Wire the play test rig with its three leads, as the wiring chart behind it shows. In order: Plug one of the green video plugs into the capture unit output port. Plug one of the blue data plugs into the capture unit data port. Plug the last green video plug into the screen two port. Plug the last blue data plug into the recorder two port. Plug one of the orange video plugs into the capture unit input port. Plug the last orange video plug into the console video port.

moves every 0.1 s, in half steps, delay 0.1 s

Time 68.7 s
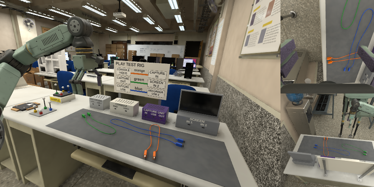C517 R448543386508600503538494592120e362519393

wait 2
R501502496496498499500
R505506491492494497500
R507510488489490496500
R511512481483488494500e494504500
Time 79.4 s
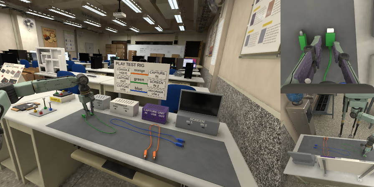C517 R417605460511598514560483578024e342555393

R504504506523514483500
R506504507517512487500
R507502509506508496500e500502500
R506504507
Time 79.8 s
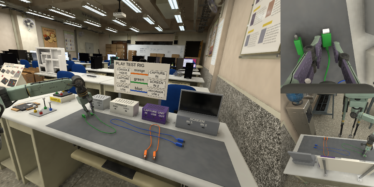C517 R418606462520595524564469570024e337559389

R503506503
R502508501
R502504501499500502496
R502504501497500503500
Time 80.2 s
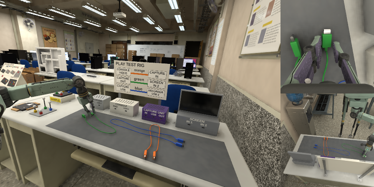C517 R419607462520595523565469570024e338559390

R502504501493500506500
R499506502484498513500
R499508502476498519500
R499510502473498522500
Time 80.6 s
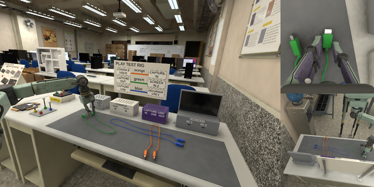C517 R419607463513598515566480572021e342557393

R500512500475498523500
R500510500484498515497
R498506499493498506490
hold
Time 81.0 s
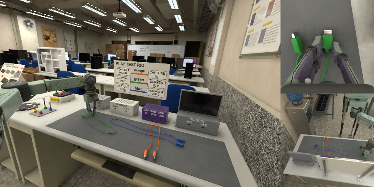C517 R419608463500600500567499574020e354553400

R498502499
R498494499e502490501
R498484499e504484501
R500462500e503478499
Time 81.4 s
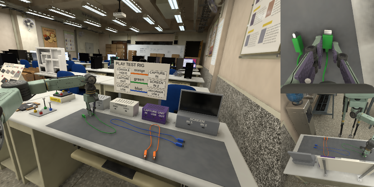C517 R419607463500600500567500575019e354553400

R501444498e504472500
R500434500e505468498
R500436500e509468499
R500452500
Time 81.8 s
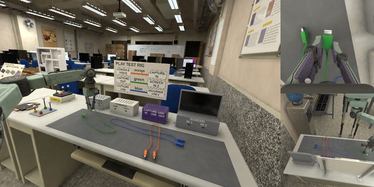C517 R419595463500600501567499575019e355547400

R500466500
R500484500
hold
hold
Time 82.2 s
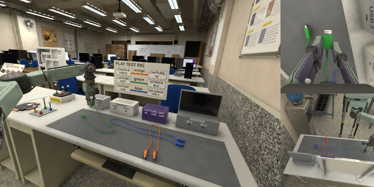C517 R419589463500600500567500575019e356543399

R496500492
R493500485
R488500470
R484500458
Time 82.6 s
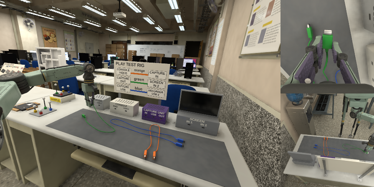C517 R418589460500600501567499575019e354543399

R484500462e470494483
R491500478
R495500490
hold
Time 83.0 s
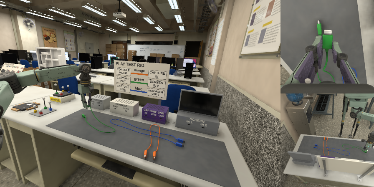C517 R415589453500600501567499575019e348543395

hold
hold
B501499500
B502494500
B504488500
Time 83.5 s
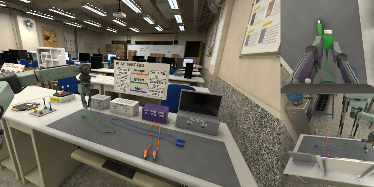C517 R415589453500600500567500575019e348543395

B506481500
B509476500
B511471500
B512467500
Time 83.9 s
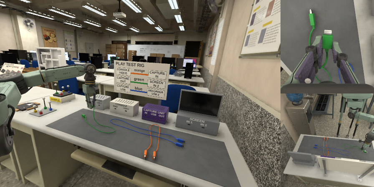C517 R425589453500600500567500575019e356543395

B513464500
R500500500 B514461500
B515459500
B515459500
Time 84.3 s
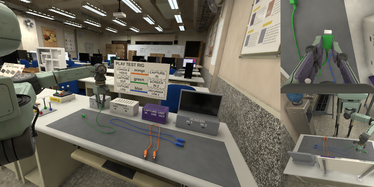C517 R442589453500600500567500575019e372543394

B515459500
B514461500
B513464499
B511468499
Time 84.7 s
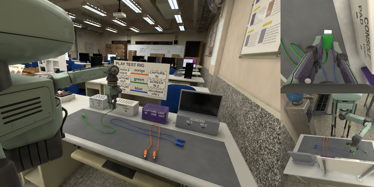C517 R461589452500600500567500575019e391543394

B510472500
B508478500
B506484500
B504490500
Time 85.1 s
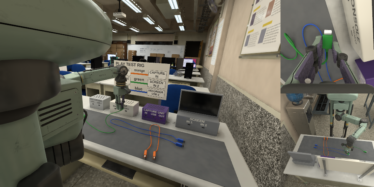C517 R473589452500600500567500574019e405543393

B502495500
hold
hold
hold
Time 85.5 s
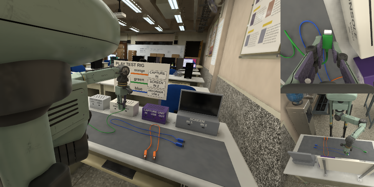C517 R475589452500600500567500575019e408543393

R505500498503502499500
R513500494509508499500
R533500485518520498500
R557500474527532497500
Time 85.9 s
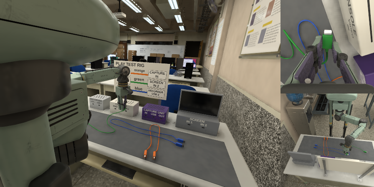C517 R477589451501600505570496571019e407543393

R581498460529546498500e500500500
R595498452526556499500e512496507
R603500446516560502500e532496518
R606500445509562505500e552496528
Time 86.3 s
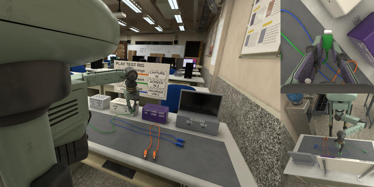C517 R496589441507597524591484539019e407543393

R606502443501562509500e567496533
R607504441494562511500e582500537
R599516445484558513500e595506537
R588528452479554518500e603512534
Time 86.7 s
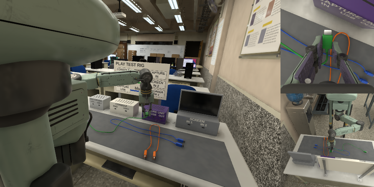C517 R521591427509598515599492489019e427542402

R569536464479540516500e591516525
R546540479483526511500
R525534496491514507500
R514524509497506503500
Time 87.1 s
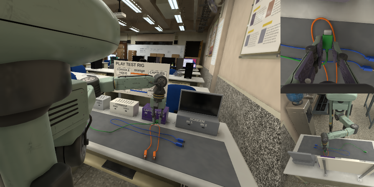C517 R532599422501600502594499467019e443547406

R509510516
R507502515
R505500510
R502500507
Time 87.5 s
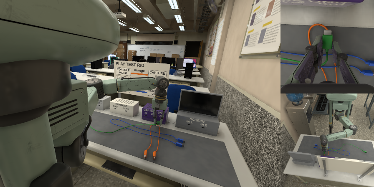C517 R534600425501600501594499466019e445548406

hold
hold
hold
R509500510
R517502517499500502500
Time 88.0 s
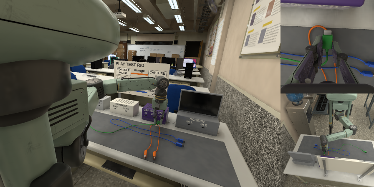C517 R534600426501600502594499466019e445548406

R517504523
R514502526
R508500524
R506500517e511492500
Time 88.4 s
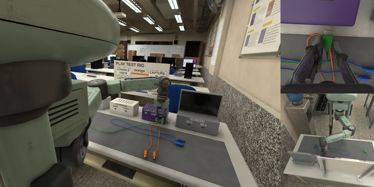C517 R538600431500600501594500466019e451548407

R504500512
R503498510
R504500508
R504500508
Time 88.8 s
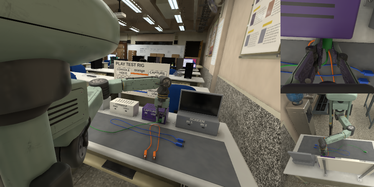C517 R538600434500600501594500466019e452547407

R504500512
R505502515
R506502517
R508502520
